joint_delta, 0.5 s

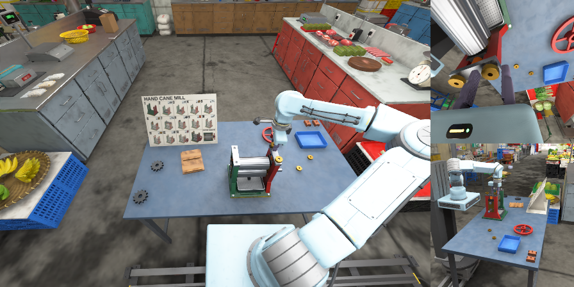R joints 62 64 91 116 143 -96 0, 489 -74 251, 0 -1 -100, 99 -15 0, 40. Torso joints 595. Base. Head 0 49. Camera 18 184 780, 65 0 -76, 0 -100 0

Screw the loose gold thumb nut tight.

R466631614520534288028500 B500500500
